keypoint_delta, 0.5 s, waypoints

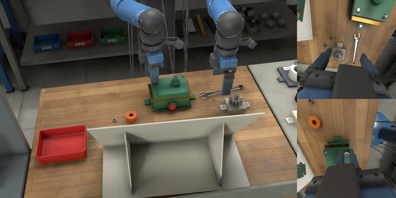R -13 747 877, 0 100 0, -24 0 97, 20. L 216 738 832, 0 100 0, -12 0 99, 94. Base. Camera 839, -3 70 72, 100 4 0

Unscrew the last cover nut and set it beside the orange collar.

R500500501485499519515499480 L500500500 B500501500
